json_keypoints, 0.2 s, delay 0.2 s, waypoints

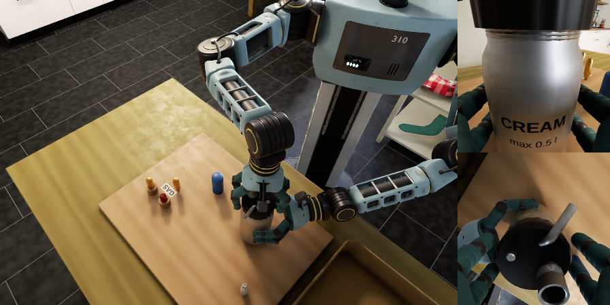R 553 -195 177, 0 0 -100, 23 -97 0, 79, tips 19 -48 131, 19 47 131, -19 48 131, -19 -47 131. L 554 -198 78, 44 -89 -10, -90 -44 1, 70, tips 19 42 131, 19 -45 131, -19 -45 131, -19 42 131. Base. Camera 913 -150 793, -59 -19 -78, -31 95 0
{"right": {"points": [553.8, -194.3, 297.0, 542.0, -146.3, 177.0, 564.8, -242.8, 177.1], "thumb": [19.0, -47.9, 131.0], "index": [18.6, 47.5, 131.5], "middle": [-18.6, 47.6, 131.1], "ring": [-18.6, -47.4, 131.1]}, "left": {"points": [501.4, -90.3, 90.4, 513.4, -217.4, 78.5, 594.3, -177.8, 78.0], "thumb": [18.7, 41.7, 130.6], "index": [18.6, -44.6, 131.0], "middle": [-18.6, -45.2, 131.2], "ring": [-18.6, 42.2, 130.9]}, "base": [0.0, 0.0, 0.000]}

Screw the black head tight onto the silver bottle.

{"right": {"points": [553.9, -193.5, 297.2, 543.7, -149.6, 177.1, 564.2, -237.5, 177.2], "thumb": [19.0, -42.9, 131.0], "index": [18.6, 43.5, 131.5], "middle": [-18.6, 42.6, 131.1], "ring": [-18.6, -42.4, 131.1]}, "left": {"points": [502.6, -89.6, 90.2, 520.0, -213.6, 77.6, 588.0, -181.0, 77.3], "thumb": [18.6, 14.5, 125.8], "index": [18.6, 0.2, 120.0], "middle": [-18.6, -1.4, 121.1], "ring": [-18.6, -0.9, 119.1]}, "base": [0.4, 0.5, 0.000]}
